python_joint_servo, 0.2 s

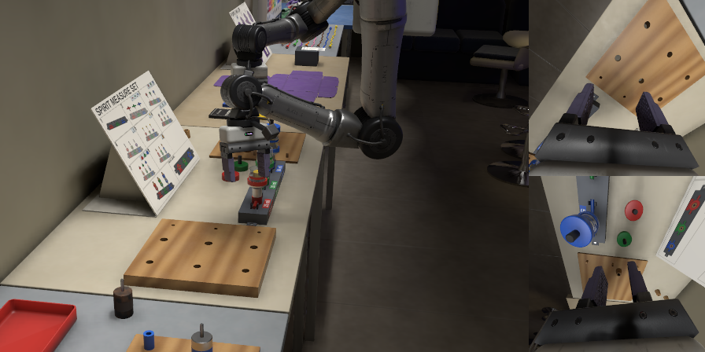R joints 39 42 -71 120 50 -93 142, 366 -161 208, 0 0 -100, 95 32 0, 34. L joints -8 -12 18 125 -23 -115 -87, 288 316 179, -11 18 -98, 84 54 0, 67. Torso joints 605. Base. Camera 57 1659 701, 13 -92 -36, -99 -15 2
right.servo_j([0.687, 0.727, -1.245, 2.090, 0.873, -1.615, 2.483])
right.gripper.move(0.034)
left.servo_j([-0.132, -0.210, 0.315, 2.187, -0.402, -2.011, -1.510])
left.gripper.move(0.067)
torso.move(0.605)
base.move(0.000, 0.000, 0.000)

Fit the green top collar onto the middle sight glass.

right.servo_j([0.655, 0.716, -1.229, 1.970, 0.848, -1.540, 2.502])
